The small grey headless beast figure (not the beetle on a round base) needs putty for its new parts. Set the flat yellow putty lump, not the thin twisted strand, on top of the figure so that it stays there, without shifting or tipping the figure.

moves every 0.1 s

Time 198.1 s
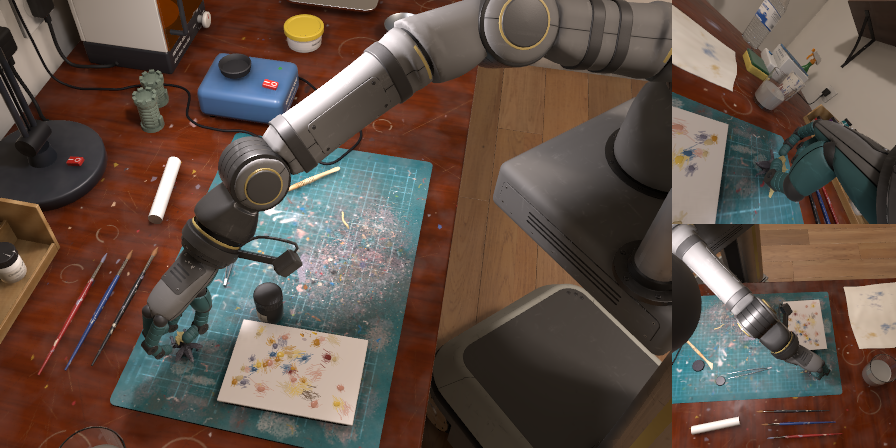C550 R455666346487598487426481435003t520531591i517556597m505536563e546604406

R500499499
R500498497
R499498493
R498498491
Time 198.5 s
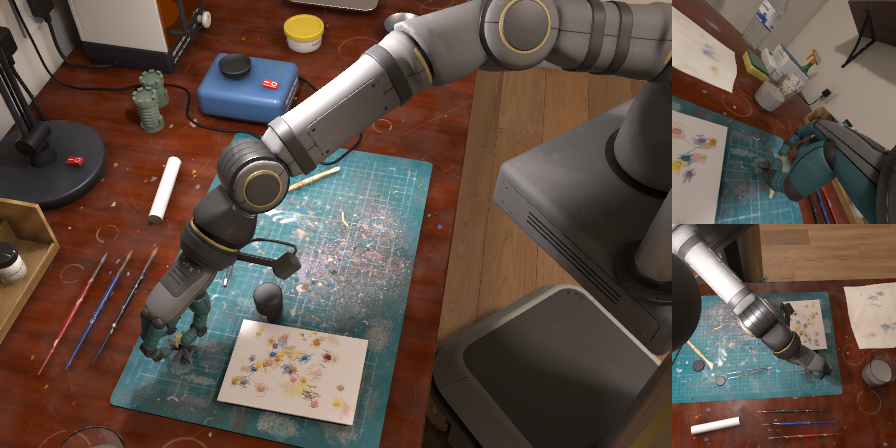C550 R455666344487598487426481435003t520531591i517556597m505536563e546604405

R497499490
R498500492
R499501494
R499501497
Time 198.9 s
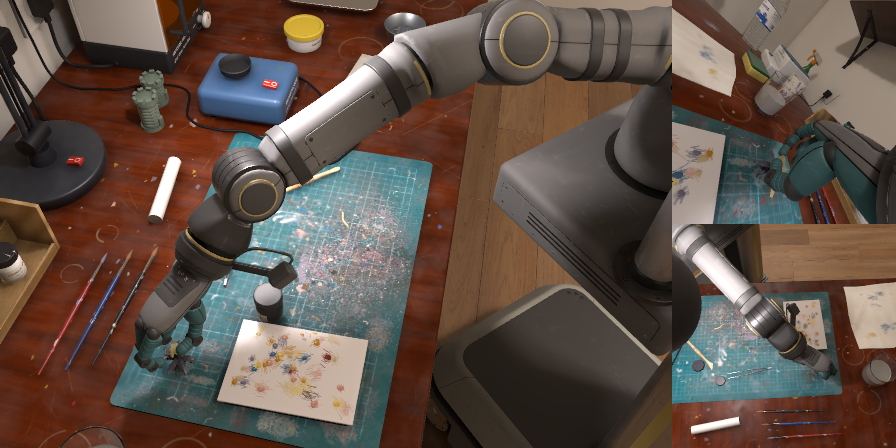C550 R454666342487598487426482435003t520531591i517556597m505536563e546607402

R500502498
hold
R500501501
R500501503
